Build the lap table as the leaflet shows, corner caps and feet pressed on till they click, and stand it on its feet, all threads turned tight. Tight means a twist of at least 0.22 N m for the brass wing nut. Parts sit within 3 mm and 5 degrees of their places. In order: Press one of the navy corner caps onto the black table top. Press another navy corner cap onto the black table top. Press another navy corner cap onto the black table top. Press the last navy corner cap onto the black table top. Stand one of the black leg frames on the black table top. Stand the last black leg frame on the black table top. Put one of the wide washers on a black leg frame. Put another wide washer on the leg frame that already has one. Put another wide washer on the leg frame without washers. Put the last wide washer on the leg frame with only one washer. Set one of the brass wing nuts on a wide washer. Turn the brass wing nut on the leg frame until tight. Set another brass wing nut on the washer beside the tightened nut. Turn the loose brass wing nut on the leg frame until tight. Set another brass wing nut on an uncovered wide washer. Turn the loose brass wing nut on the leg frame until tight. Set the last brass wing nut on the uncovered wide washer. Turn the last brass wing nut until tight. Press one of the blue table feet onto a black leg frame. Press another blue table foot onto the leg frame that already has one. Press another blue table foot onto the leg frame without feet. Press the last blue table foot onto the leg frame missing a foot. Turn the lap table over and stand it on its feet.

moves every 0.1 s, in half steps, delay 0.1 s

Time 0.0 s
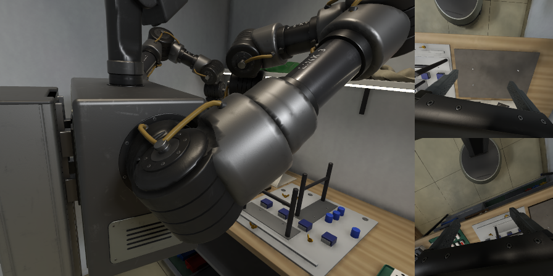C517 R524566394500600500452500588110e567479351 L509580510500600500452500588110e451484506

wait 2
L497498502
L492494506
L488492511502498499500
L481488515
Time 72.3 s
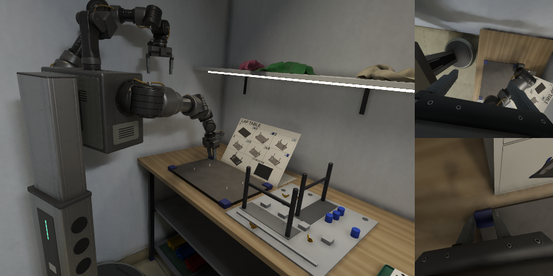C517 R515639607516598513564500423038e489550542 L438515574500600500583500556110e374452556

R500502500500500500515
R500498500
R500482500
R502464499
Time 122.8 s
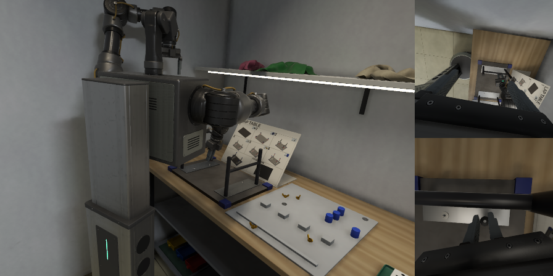C517 R509632578478596516558500582019e558541521 L448516585500600500583500556110e395450548

R502510499
R500502500
hold
hold
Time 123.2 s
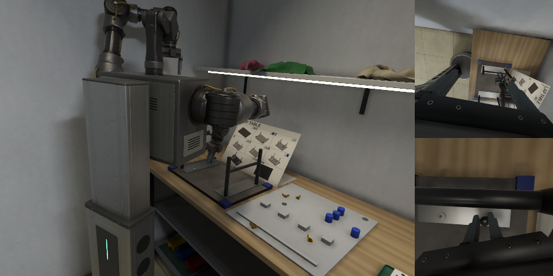C517 R510634578477596516558500581019e558543521 L449516584500600500583500556110e395450548

hold
hold
hold
hold
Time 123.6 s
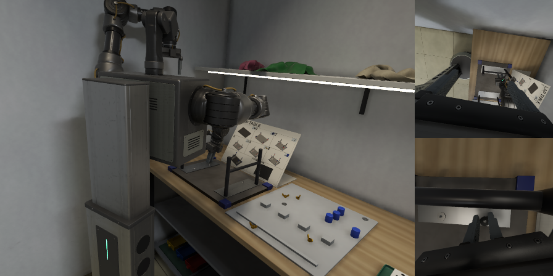C517 R510634578477596516558500581019e558543521 L449516584500600500583500556110e395450548

hold
R497504499
R496508498
R496510498
R497510499
R500510500
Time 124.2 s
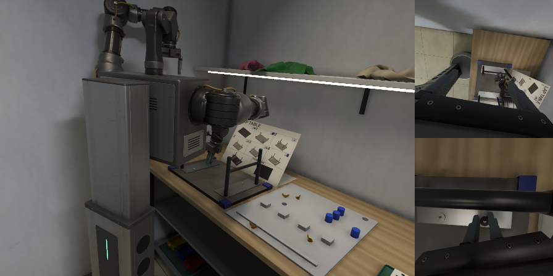C517 R509636578477596516558500581019e557544521 L449516584500600500583500556110e395450548

R500510500
R500510500
R499508498
hold
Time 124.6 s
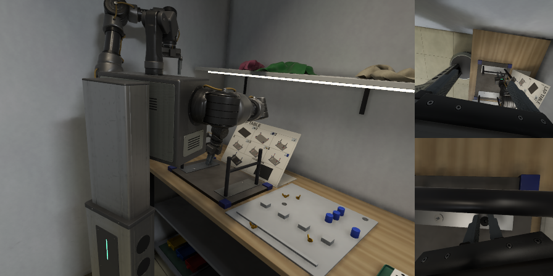C517 R509638578477596516558500581019e557545521 L449516584500600500583500556110e395450548

hold
hold
R500500500500500500511
R499496503
R499482503
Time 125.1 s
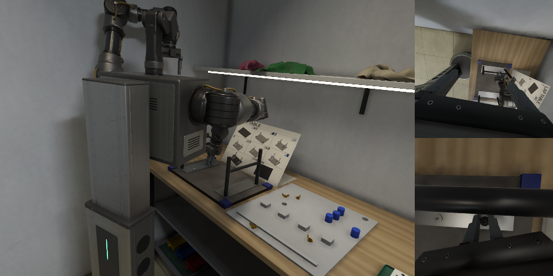C517 R509638578478596516558500581023e556546521 L449516584500600500583500556110e395450548

R503464501500502500500
R516446491499510498500
R535438483498520494500
R570444468497534492500
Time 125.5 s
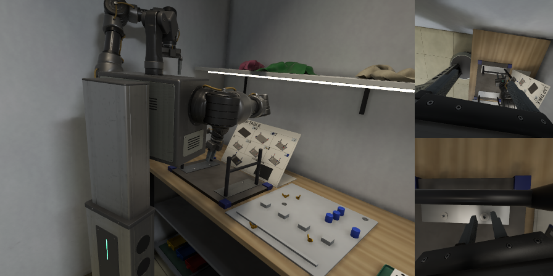C517 R511630577479596517562500579030e558541520 L449516585500600500583500556110e395450548

R600460455493544493500
R619476447489550495500
R625488445487554495503
R622496444482556498500
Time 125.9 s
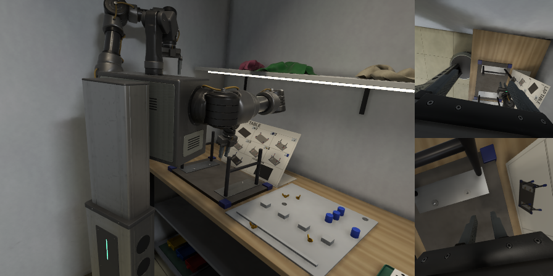C517 R532622567489598517584500555030e572534512 L449516584500600500583500556110e395450548

R622498444478558500500
R623500442475560503500e550494453
R618504438475560503500e544480458
R613504431475560503500e538480457
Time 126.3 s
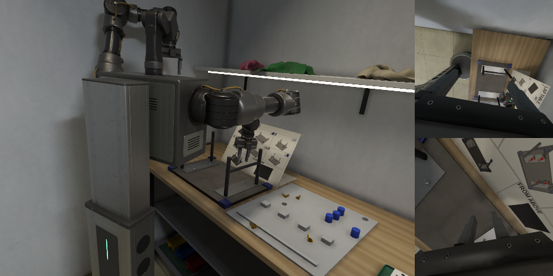C517 R557622555493600504599506515033e584533501 L449516584500600500583500556110e395450548

R607504426475560503500e532478458
R596504417475560503500e537486452
R585504405477560502500e542490442
R565508394480558502500e544492430
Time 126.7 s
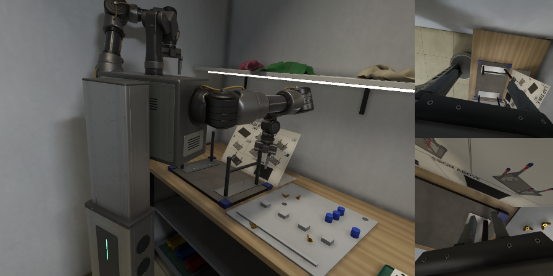C517 R578623538489599491595508469033e592529491 L449516584500600500583500556110e395450548

R551508384483556500500e545492418
R537508374484554499500e550502400
R526508372487550499500
R522510370491550501500
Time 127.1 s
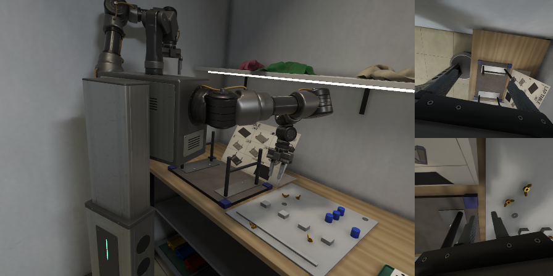C517 R588625513484597485575502434033e601529473 L449516584500600500583500556110e395450548

R518514375494550502500
R511520397495544503500
R506526425496536505500
R503532459498522504500
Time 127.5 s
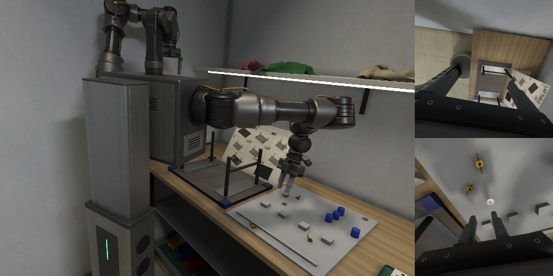C517 R591628490477596487549500413033e608532447 L449515584500600500583500556110e395450548

R501530484498510501500
R500520500
R500512500
hold
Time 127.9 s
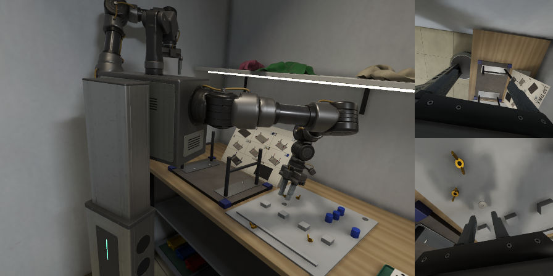C517 R591634486475596488542500409033e608536441 L449516585500600500583500556110e395450548

hold
hold
hold
hold
R501512502
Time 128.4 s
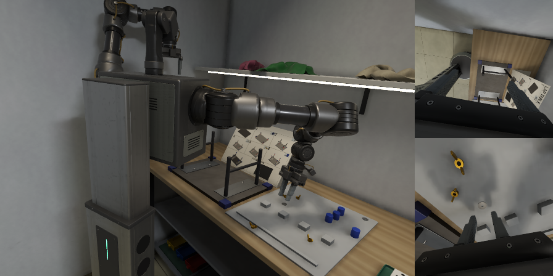C517 R591634486475596488542500409033e608536442 L449515584500600500583500556110e395450548

R503526501
R504532499
R503528501500500500495
R500522500
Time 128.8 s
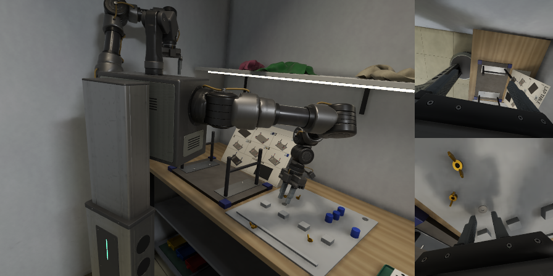C517 R592638486475596488542500409033e608538443 L449515584500600500583500556110e395450548

R500514500
hold
hold
R500502500500500500472
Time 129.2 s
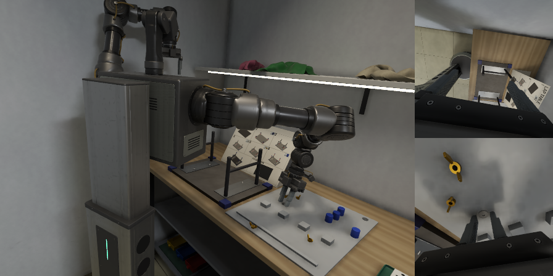C517 R592642486475596488542500409028e608540444 L449515584500600500583500556110e395450548

hold
hold
hold
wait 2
R499482498
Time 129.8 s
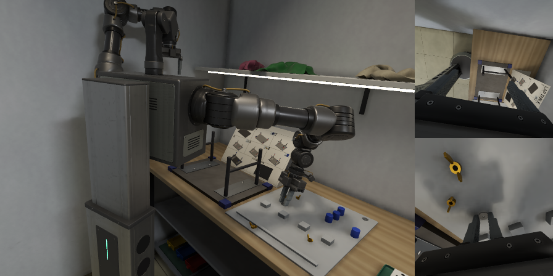C517 R592642486475596488542500409019e608540444 L449516584500600500583500556110e395450548

R496462501500496500500e502474496
R480438509501480497500
R473438514501474494500
R482462510499484496500
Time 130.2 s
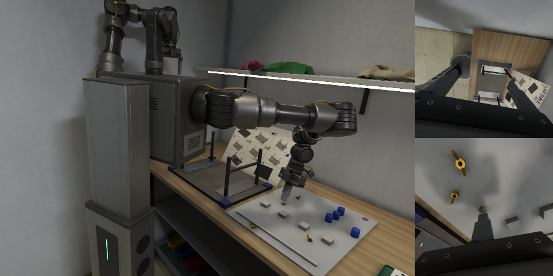C517 R590634487476596487547500412000e608535444 L449515584500600500583500556110e395450548

hold
hold
hold
hold
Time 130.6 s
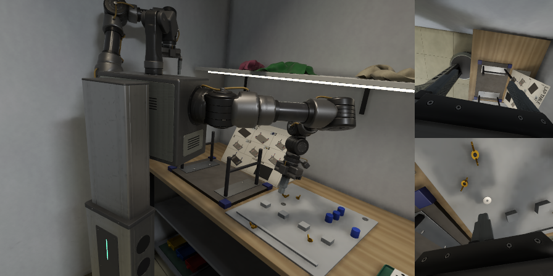C517 R588630488479597485553499415000e608533445 L448516584500600500583500556110e395450548

hold
R498498501
hold
hold
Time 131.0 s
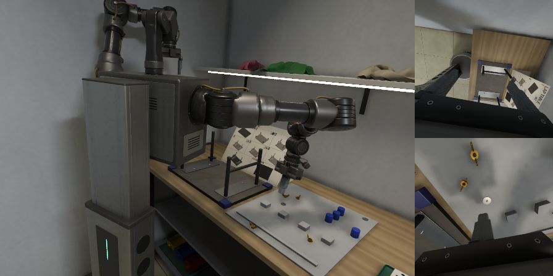C517 R588630488479597485553499415000e608533445 L449516584500600500583500556110e395450548

R500488500
R502476499500500500521
R502484496500506500500
R505502494501512502534
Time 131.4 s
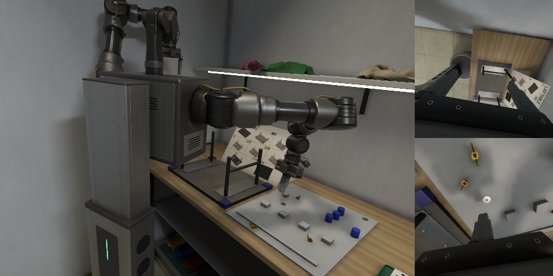C517 R588627488479597485553499415000e608532445 L449516584500600500583500556110e395450548

R509520489501516504500
R514528488501518504500
R509530492499512503500
R503524498500506500500
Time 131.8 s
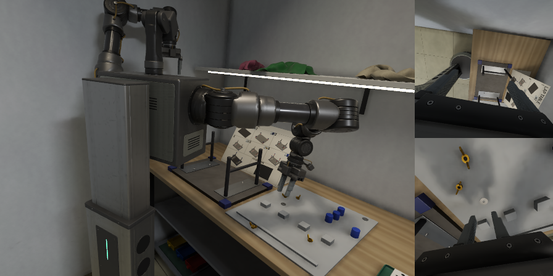C517 R590630486476596488544500410034e609534441 L449516584500600500583500556110e395450548

R500516500
R498508501
hold
hold
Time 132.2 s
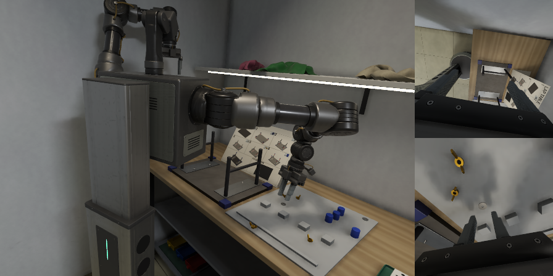C517 R590634486475596489542500409034e608536441 L449516584500600500583500556110e395450548

hold
hold
R502512499
R502526499
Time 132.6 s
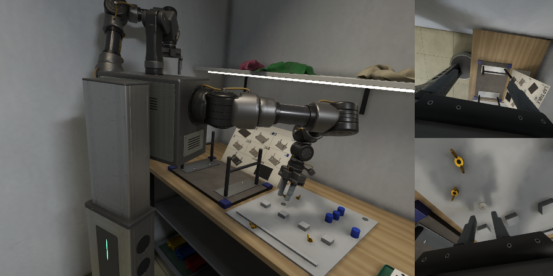C517 R590634486475596489542500409034e608536441 L449515584500600500583500556110e395450548

R502532499
R502530499500500500494
R502522499
R500514500
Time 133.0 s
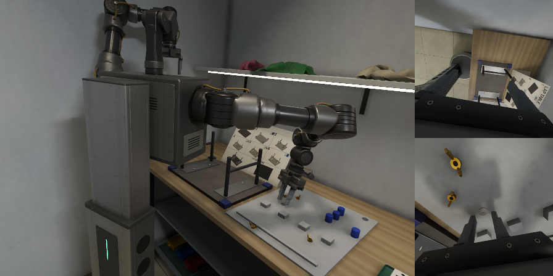C517 R591640486475596489542500409032e608539443 L449516584500600500583500556110e395450548

hold
hold
R499502498500500500472
hold
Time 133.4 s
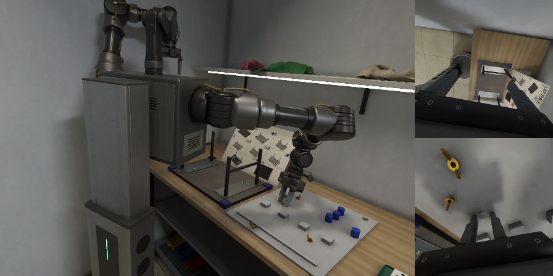C517 R591642486475596489541500409028e608540443 L449515584500600500583500556110e395450548

hold
hold
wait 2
R500484500500498500500
R497462499500494500500
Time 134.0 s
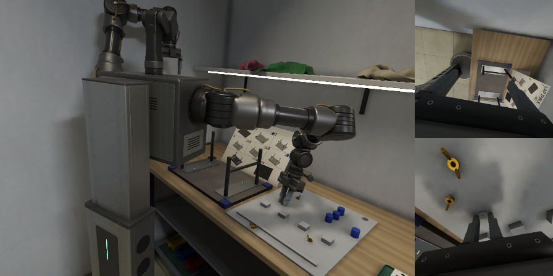C517 R591641486475596489542500409019e608540443 L449516584500600500583500556110e395450548

R482434510501480497500
R463414521500464493500e498450528
R442408533500450490500e492434559
R430410536499442488500e486426578
